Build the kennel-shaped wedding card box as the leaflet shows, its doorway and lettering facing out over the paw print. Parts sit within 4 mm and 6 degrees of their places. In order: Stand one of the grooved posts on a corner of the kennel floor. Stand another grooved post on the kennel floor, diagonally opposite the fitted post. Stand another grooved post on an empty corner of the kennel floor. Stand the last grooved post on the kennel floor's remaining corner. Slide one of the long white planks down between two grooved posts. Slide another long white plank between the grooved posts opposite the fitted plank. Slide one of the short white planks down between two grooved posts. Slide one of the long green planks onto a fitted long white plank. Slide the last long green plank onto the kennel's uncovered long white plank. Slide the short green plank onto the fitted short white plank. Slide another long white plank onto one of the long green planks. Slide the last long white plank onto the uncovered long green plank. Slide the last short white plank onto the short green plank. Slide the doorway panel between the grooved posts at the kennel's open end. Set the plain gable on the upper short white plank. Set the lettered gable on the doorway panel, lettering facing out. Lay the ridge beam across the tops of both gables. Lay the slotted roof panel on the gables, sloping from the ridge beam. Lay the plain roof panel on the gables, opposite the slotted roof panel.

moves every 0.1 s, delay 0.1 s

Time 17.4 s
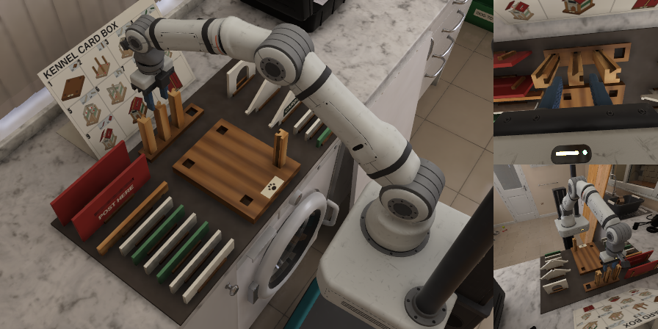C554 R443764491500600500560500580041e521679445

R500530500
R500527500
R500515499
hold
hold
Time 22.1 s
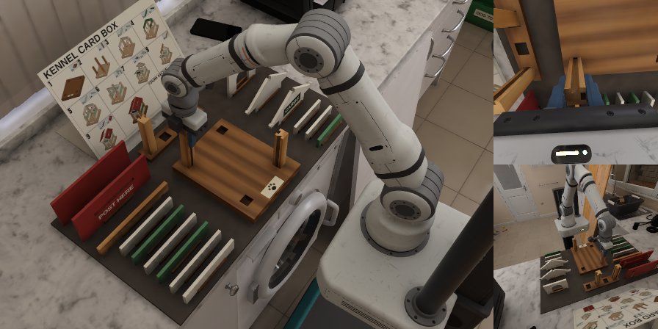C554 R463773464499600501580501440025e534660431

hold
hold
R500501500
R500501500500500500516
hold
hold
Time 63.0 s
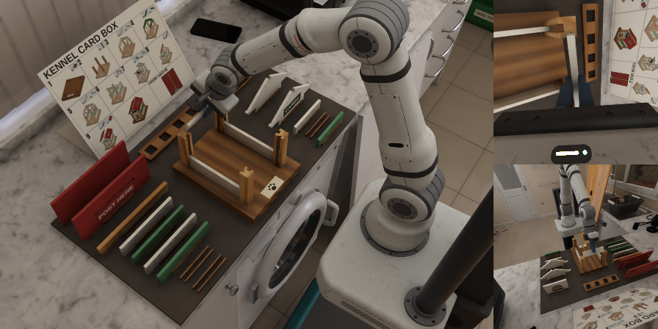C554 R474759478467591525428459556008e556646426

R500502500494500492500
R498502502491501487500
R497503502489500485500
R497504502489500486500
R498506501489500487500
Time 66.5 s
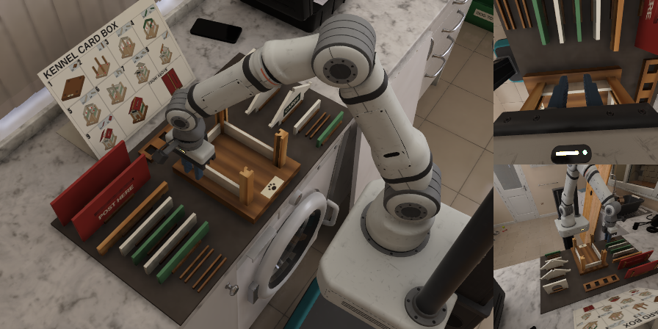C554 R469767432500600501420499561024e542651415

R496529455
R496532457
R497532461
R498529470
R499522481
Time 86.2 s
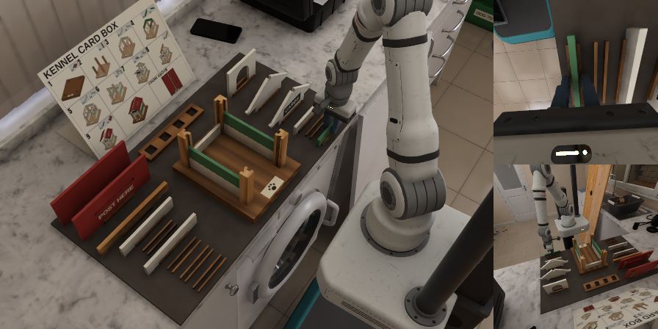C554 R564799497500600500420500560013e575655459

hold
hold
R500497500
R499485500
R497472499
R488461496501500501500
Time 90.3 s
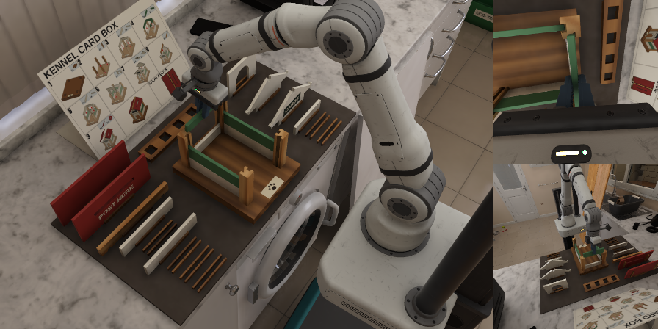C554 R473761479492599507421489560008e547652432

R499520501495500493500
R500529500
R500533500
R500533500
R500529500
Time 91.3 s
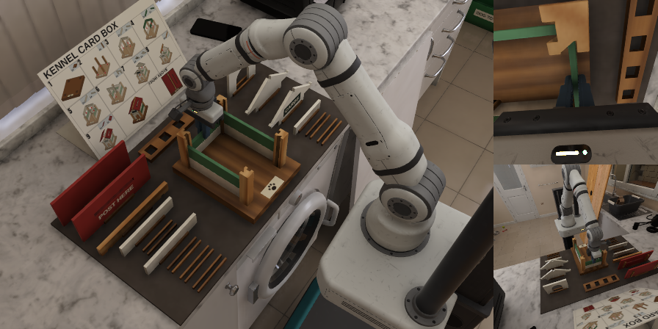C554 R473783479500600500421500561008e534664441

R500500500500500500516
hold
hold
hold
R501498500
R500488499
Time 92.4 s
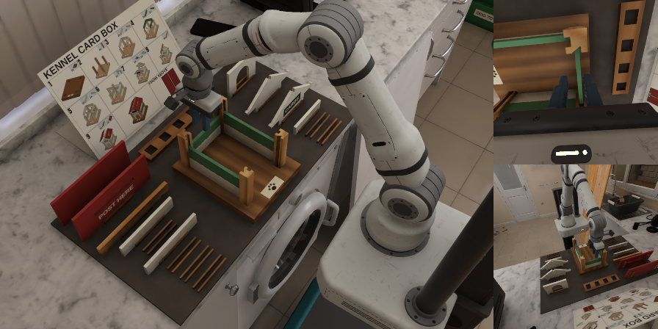C554 R472766474500600501421499561024e539657435

R491478457
R490488452
R490497450
R490504450
R490511451
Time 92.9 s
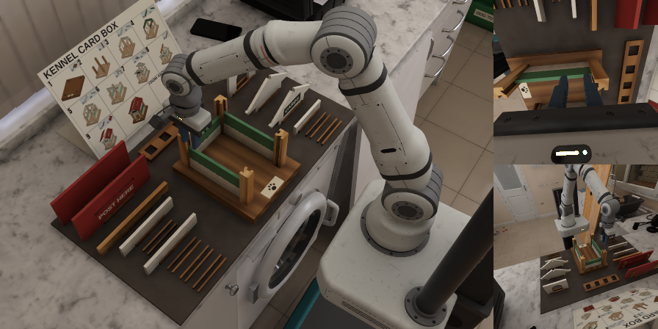C554 R467758449500600501421499561024e543652423

R490516452
R490520454
R491524455
R492529458
R492532462
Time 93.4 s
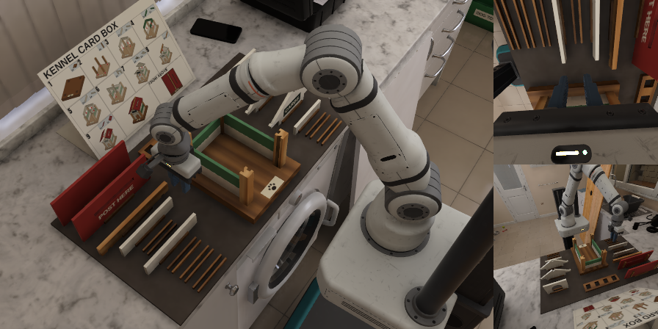C554 R461768423500600501421499561024e537654413

R493536467
R495539473
R497535483
R499527492
R500514498
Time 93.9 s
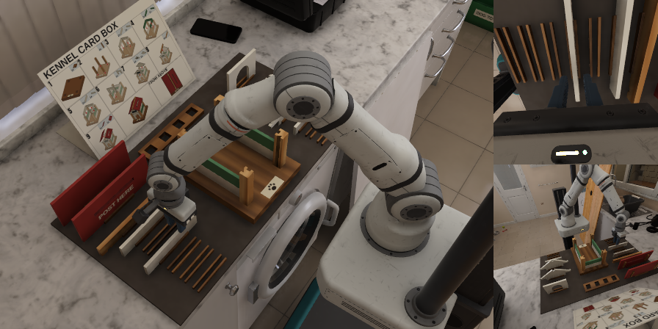C554 R459788409500600501421500561024e526662407

R500504499
hold
hold
R500508500
R500516500
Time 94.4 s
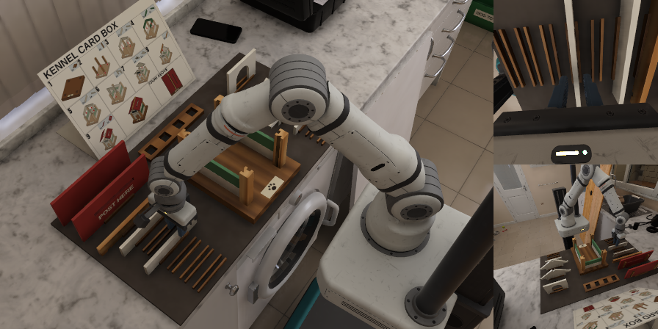C554 R459790409500600500421500561024e524664406

R500518500
R500514500
R501508500
hold
hold
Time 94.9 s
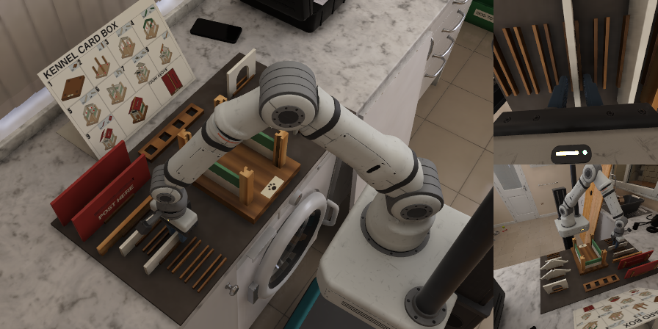C554 R459798409500600500421500561024e520668407

hold
R500499500500500500476
hold
R500500500
hold
hold
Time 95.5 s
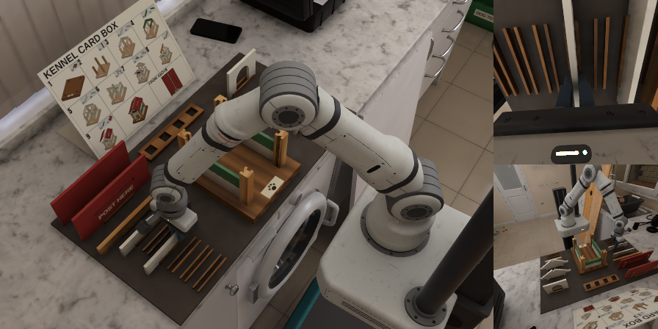C554 R459797409500600500421500561008e520668407

hold
R500493500
R501481500
R502466502500502500500
R504455504499505499500
R507450508498510498500
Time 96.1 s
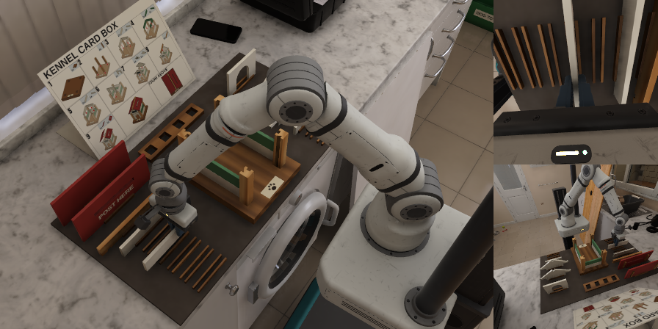C554 R459790409500600500421500562008e524663407

R511450512497515496500
R516453517496520496500
R519457521494526495500
R522463524493530495500
R523469526492532496500
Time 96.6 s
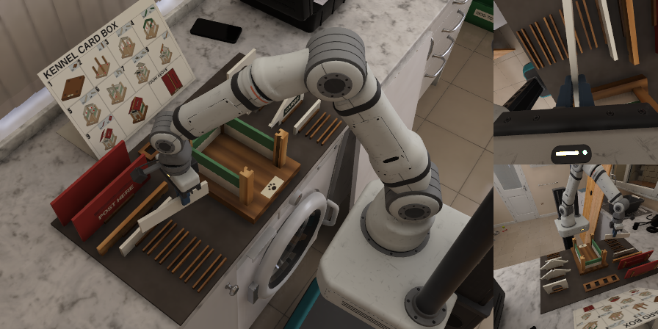C554 R466764417504600493446508583008e540652411

R523476527491533497500
R522481527491534498500
R521486527491534499500
R521489528491534500500
R521494528491533502500
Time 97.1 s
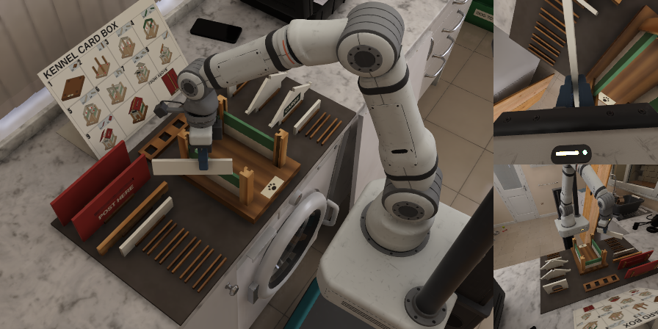C554 R478751431498597475505525597008e554646418

R519498528492532503500
R516503524494528503500
R512508518496521502500
R507509511498512501500
R503505504499505501500
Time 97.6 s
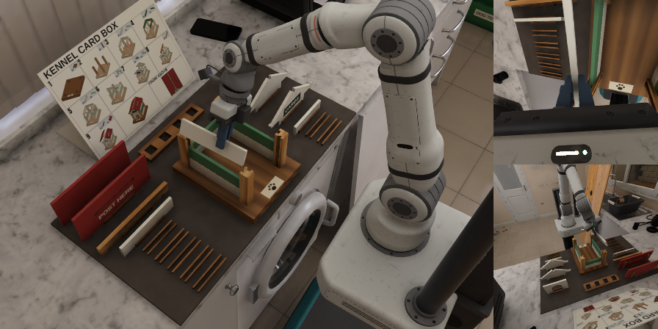C554 R487751445478592468552539576008e564643422

hold
hold
hold
R500509501
R500517501
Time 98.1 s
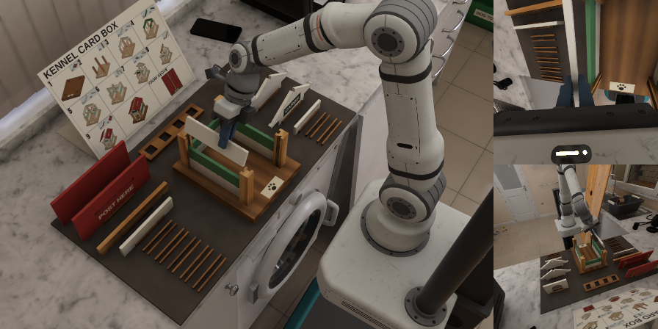C554 R488752446475592468555540573008e565643422

R500513500
R501505500
R502501501501500499500
R502502502503500497500
R500502500508500494500
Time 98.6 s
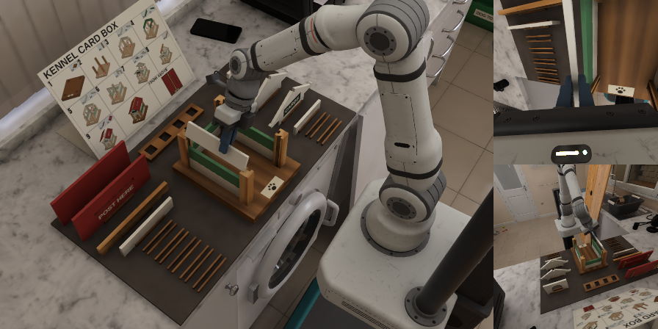C554 R489757446476592468555540573008e562644424

R499502498512500491500
R498502496514500489500
R497503497515500489500
R497507498514500490500
R498511498512500491500
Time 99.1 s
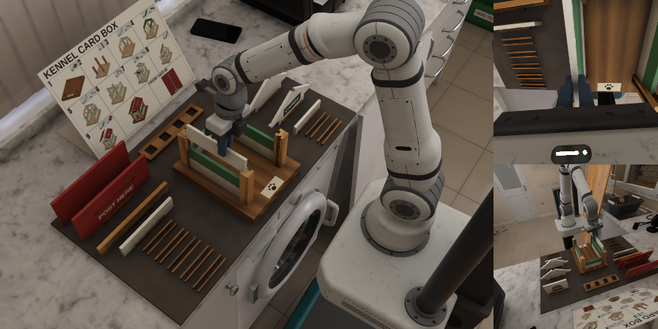C554 R488759445492599489560514579008e560644420

R499519499507500495500
R499524500
R501517500
R501506499
hold
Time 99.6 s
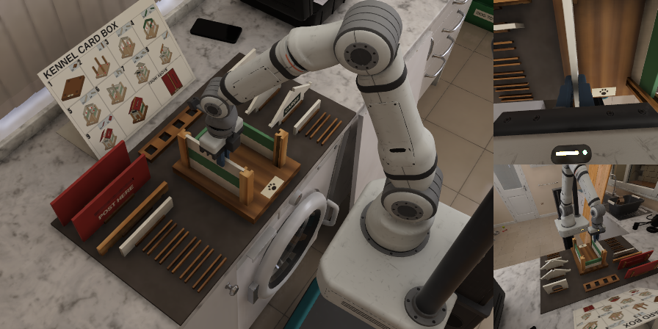C554 R487768445500600500560500580008e552647420

hold
R500500500500500500516
hold
hold
hold
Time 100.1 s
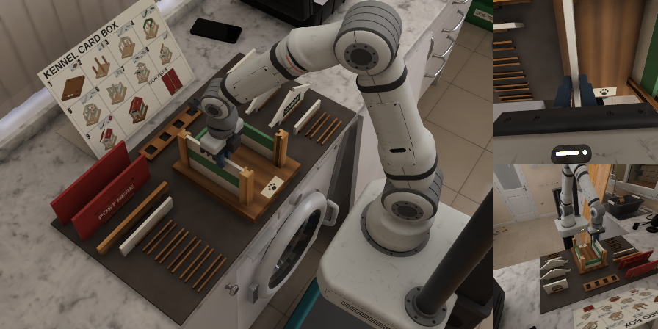C554 R487768445500600500560500580017e552647420

R500500500
hold
R500498500
R500486500
R499475499500498500500
R491473495500490500500
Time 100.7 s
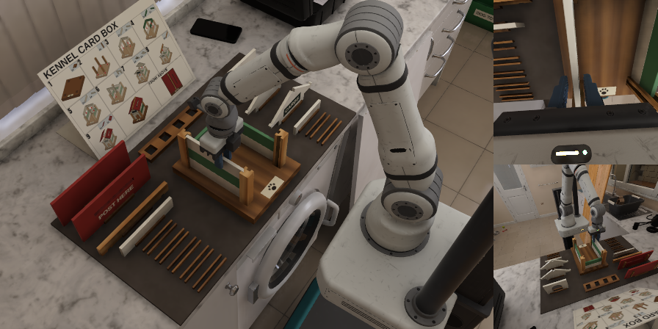C554 R487766445500600500560500580024e553646419

R480479490500480500500
R471495486500472500500
R467510483500467500500
R465519482500466500500
R465522482500466500500
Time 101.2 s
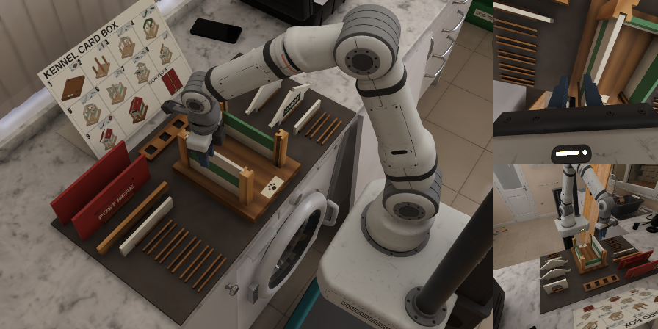C554 R476760439500600500524500597024e550647417

R465524482500465500500
R465525482500465500500
R466527482500465501500
R466529482500466501500
R467531483500467501500
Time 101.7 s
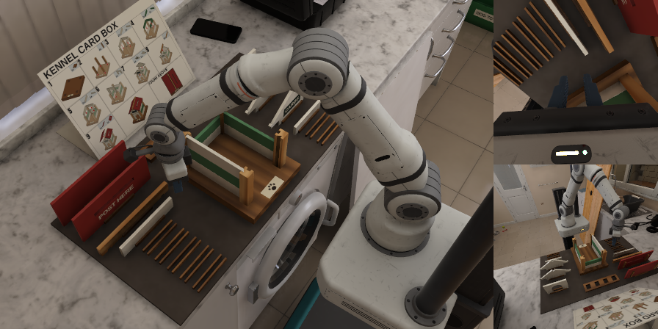C554 R457773429500600501460500591024e531659415

R469532484500469500500
R477529488500476500500
R486522493500485501500
R494511497
R499503499
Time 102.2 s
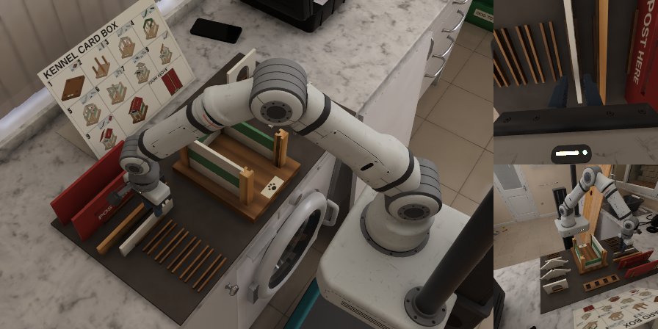C554 R443789421500600501421500561024e516672413

R500500500500500500500
hold
hold
R500508500
R500515500
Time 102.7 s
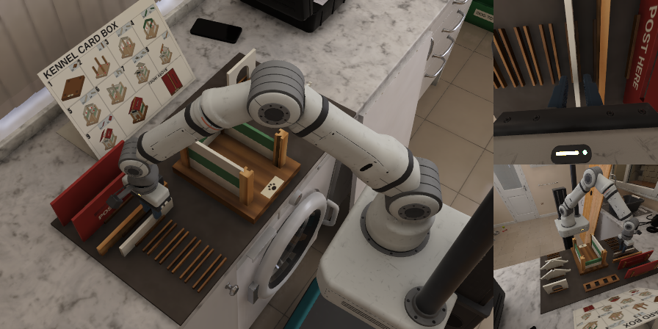C554 R442790421500600501420500560024e515673413

R500518500
R500515500
R501508500
R500502500
hold
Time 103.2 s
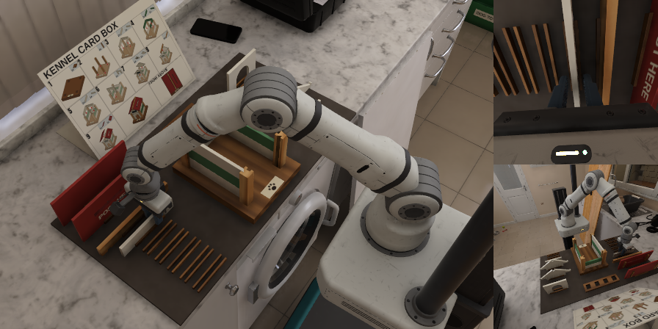C554 R442797421500600501420500560024e512677413

hold
R500499500500500500476
hold
hold
hold
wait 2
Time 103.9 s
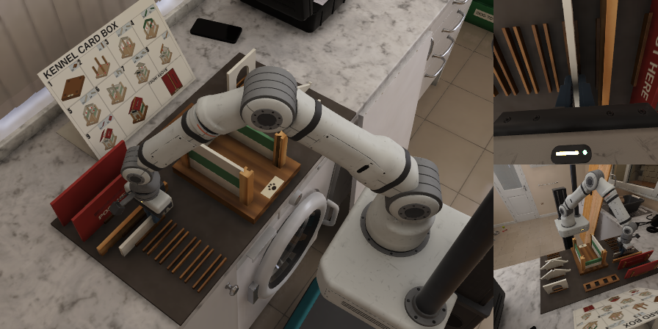C554 R442797421500600501420500561008e512677413

R501492500
R501479501
R504464503500502501500
R507453505501505501500
R512448509501509501500
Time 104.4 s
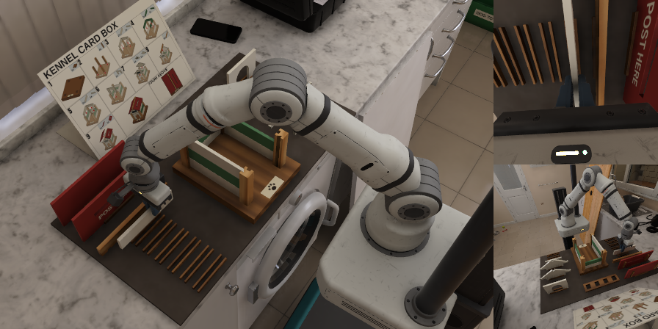C554 R443786422499600501422499562008e516672413

R517449514502512502500
R523454519503516503500
R528458523504519503500
R532464526505522503500
R536469530506525503500
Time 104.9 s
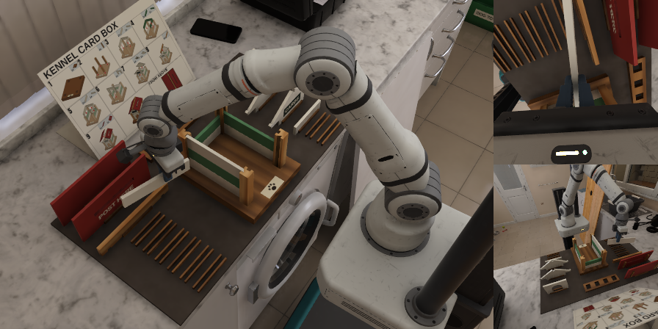C554 R455761432495600507443491582008e535655414

R539475532507528502500
R542481534508529501500
R543486535508530501500
R545490536508530501500
R547494536508531499500
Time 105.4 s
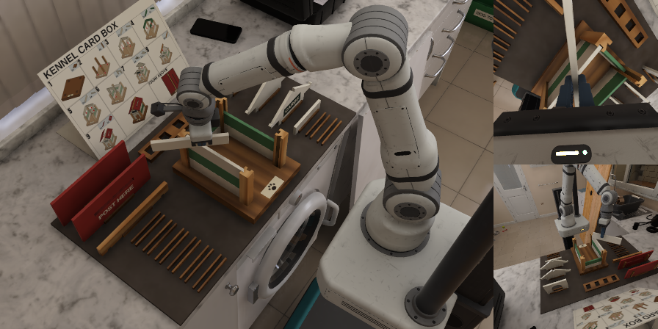C554 R477749450498597522493478597008e554645415

R547498536509531498500
R546501535509531497500
R547504534508530496500
R541507530507526497500
R531509522505520497500
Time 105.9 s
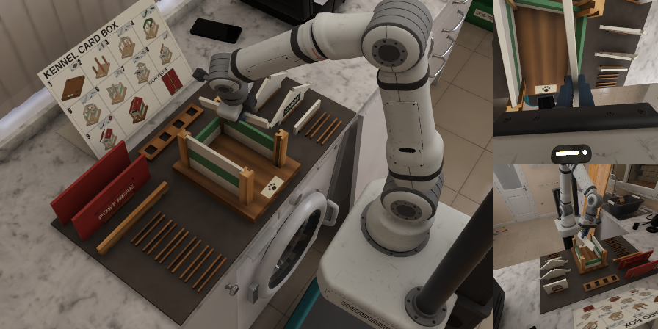C554 R502749469517593532544463582008e562642417

R519508513503512497500
R508504506501505498500
hold
hold
hold
R499510500
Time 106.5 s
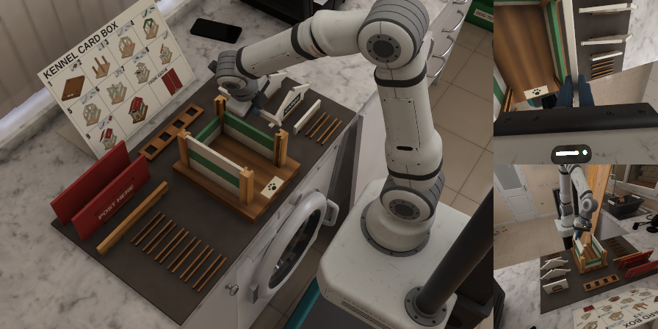C554 R509752474525591533555459573008e562643420

R499518500500501501500
R499514500
R500505499
R500501498499499501500
R499502498497499502500
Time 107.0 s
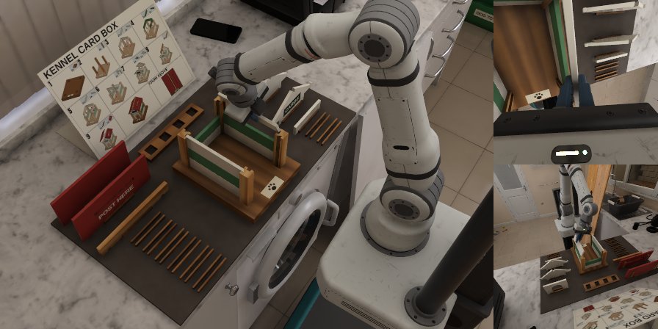C554 R509757474525591532556459572008e559644421

R500502500492500506500
R502502502488501509500
R503502503486500511500
R502503503486500511500
R502506503487500511500
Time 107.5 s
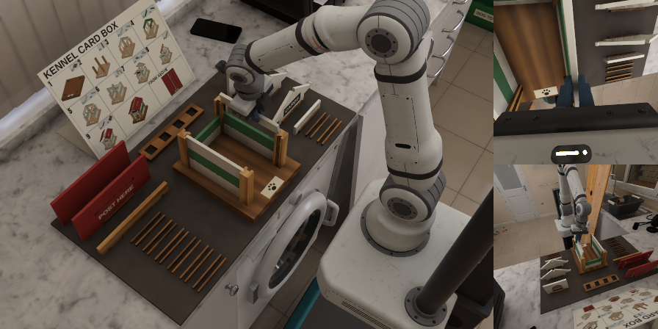C554 R509759474513598517559479578008e563643423

R501510503488500509500
R501519502493500505500
R500525501498500502500
R500518499
hold
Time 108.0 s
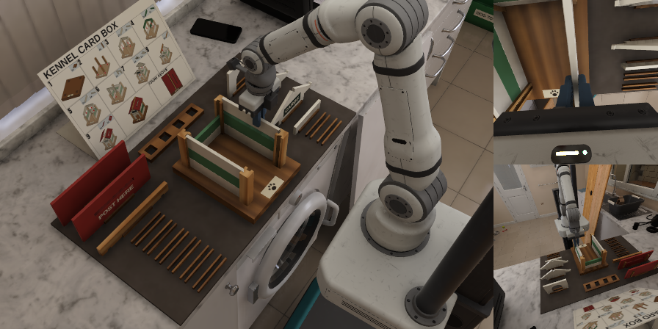C554 R510767475500600500560500580008e562645430

hold
hold
R500500500500500500516
hold
hold
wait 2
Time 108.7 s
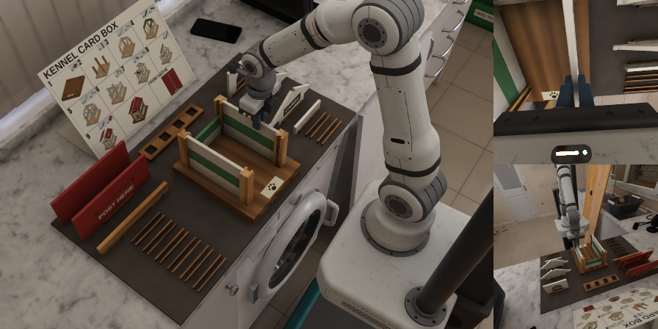C554 R510768475500600500560500580008e562645430

hold
hold
R500500500
R500498500
R500487500
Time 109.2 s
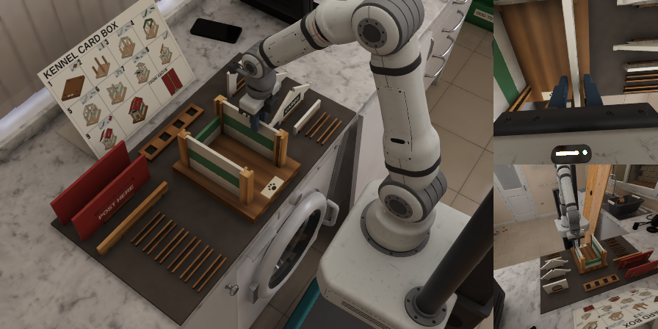C554 R510768475500600500560500580024e562645430

R502475501500498500500
R511474509500488500500
R520482518500477500500
R525496524500470500500
R527510525500466500500
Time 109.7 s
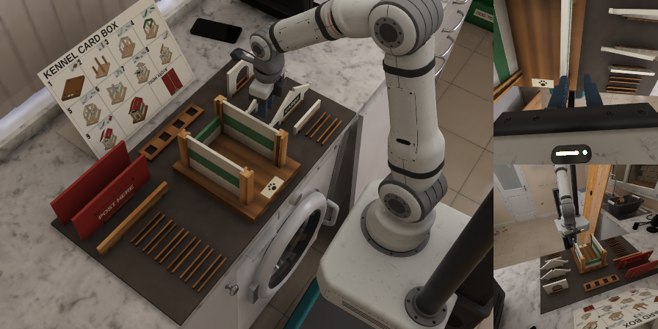C554 R516758480500600500540500592024e568643427

R528519525500465500500
R528522526501466500500
R529525526501466500500
R529527525501465500500
R529530525501465500500
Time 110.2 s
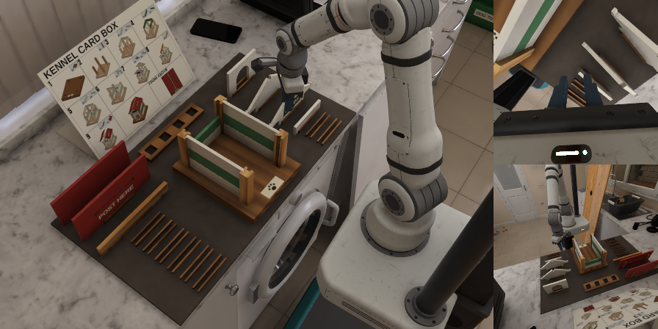C554 R531770494499600500477500597024e569645437

R528532526501466499500
R527533525500467499500
R525533522500470500500
R519529516501478500500
R512522510501486500500
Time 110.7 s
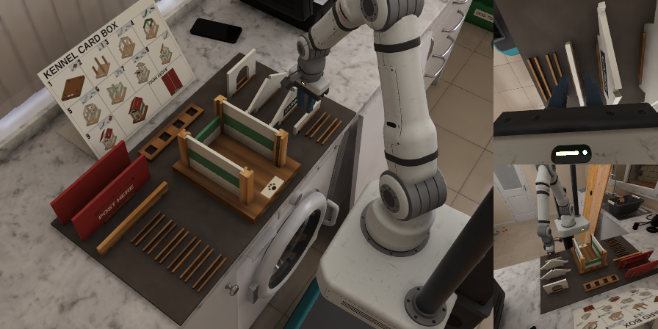C554 R546787507500600499426500567024e569653454

R505512504501493500500
R501504501
hold
hold
hold
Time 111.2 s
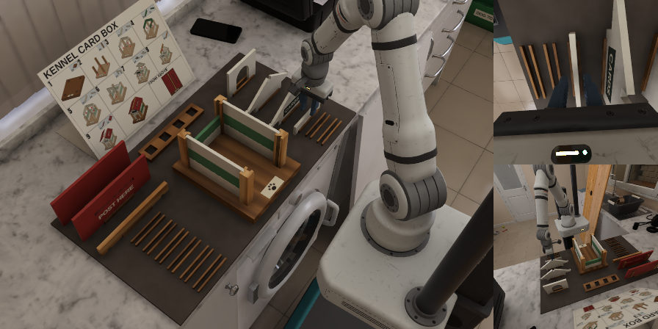C554 R548792509500600500420500560024e569657459

hold
R500507500
R500514500
R500517500
R500514500
R500508500
